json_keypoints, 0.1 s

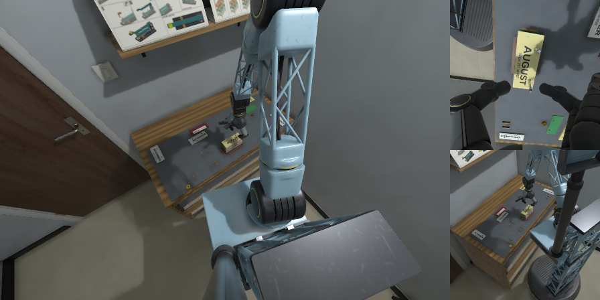R 546 -51 947, 0 0 -100, 91 41 0, 54, tips 0 -39 162, 30 125 157, 0 38 165, -30 125 157. Base. Camera 3 185 1736, 48 -14 -86, -28 -96 0
{"arm": {"points": [545.1, -50.5, 1067.0, 511.9, -65.7, 946.9, 579.2, -35.5, 947.1], "thumb": [0.0, -39.3, 162.4], "index": [30.3, 124.8, 156.9], "middle": [0.0, 37.7, 164.7], "ring": [-30.3, 124.6, 157.1]}, "base": [0.0, 0.0, 0.000]}

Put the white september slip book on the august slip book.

{"arm": {"points": [560.2, -100.4, 1081.1, 529.7, -121.1, 961.1, 590.7, -79.9, 961.1], "thumb": [0.0, -39.1, 162.7], "index": [30.3, 124.1, 157.4], "middle": [0.0, 38.2, 164.4], "ring": [-30.3, 123.9, 157.4]}}
